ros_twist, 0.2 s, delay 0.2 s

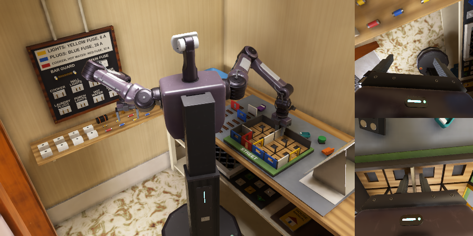R 167 -543 64, 0 0 -100, -91 -42 0, 29. L 443 351 151, 0 0 -100, 0 -100 0, 110. Base. Camera -1181 199 1189, 83 -8 -56, -15 -99 -8

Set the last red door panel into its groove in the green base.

right_twist: {linear: {x: 0.020, y: 0.008, z: 0.148}, angular: {x: 0.00, y: 0.01, z: 0.08}}
right_gripper: {position: 0.029}
left_twist: {linear: {x: 0.000, y: -0.002, z: 0.001}, angular: {x: 0.00, y: 0.00, z: 0.00}}
left_gripper: {position: 0.110}
cmd_vel: {linear: {x: 0.000, y: 0.000}, angular: {z: 0.00}}
